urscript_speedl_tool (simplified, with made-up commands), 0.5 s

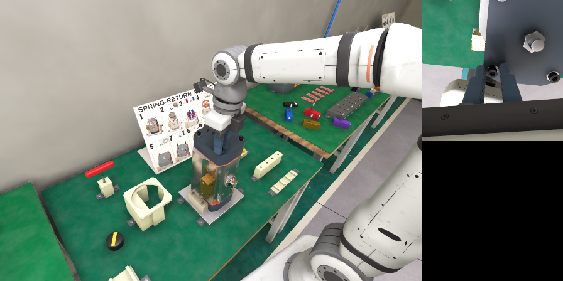R 60 406 454, 0 100 0, 58 0 81, 19. Base. Camera 1451, 5 65 76, 100 -8 0

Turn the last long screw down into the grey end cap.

speedl(in_tool([0.001, 0.000, 0.000, 0.00, -0.01, -2.03]), a=5)
rq_move(212)
set_base([0.000, 0.000, 0.000])
